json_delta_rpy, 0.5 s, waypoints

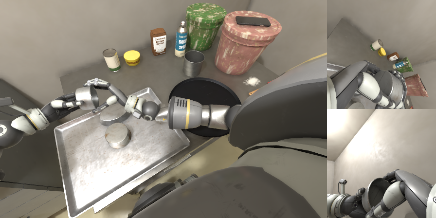R 562 23 211, 23 97 -1, 75 -17 64, 75, tips 13 -7 104, 18 80 105, 3 81 105, -11 78 102, -23 74 92. L 572 47 211, -23 -97 0, -87 20 46, 70, tips 13 2 105, 17 -80 106, 3 -81 106, -11 -77 102, -23 -78 91. Camera 198 -36 563, 47 -29 -83, -52 -86 0

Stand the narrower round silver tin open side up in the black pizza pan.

{"right": {"position": {"x": -6.3, "y": -26.9, "z": -0.7}, "rotation": {"roll": -3.1, "pitch": 2.3, "yaw": -1.5}, "grip": 0.74, "thumb": {"thumb_x": -0.3, "thumb_y": 26.0, "thumb_z": 2.9}, "index": {"index_x": -0.9, "index_y": -11.0, "index_z": 0.7}, "middle": {"middle_x": 0.7, "middle_y": -11.4, "middle_z": -0.7}, "ring": {"ring_x": 0.4, "ring_y": -3.6, "ring_z": 0.2}, "little": {"little_x": -0.2, "little_y": 1.8, "little_z": -0.5}}, "left": {"position": {"x": 3.1, "y": 19.8, "z": -1.4}, "rotation": {"roll": 4.7, "pitch": -4.0, "yaw": -2.6}, "grip": 0.97, "thumb": {"thumb_x": 0.1, "thumb_y": 6.1, "thumb_z": -2.1}, "index": {"index_x": 0.1, "index_y": -6.6, "index_z": -0.9}, "middle": {"middle_x": 0.0, "middle_y": -7.3, "middle_z": -0.5}, "ring": {"ring_x": -0.1, "ring_y": -7.8, "ring_z": 0.0}, "little": {"little_x": 0.3, "little_y": -4.5, "little_z": -2.4}}}
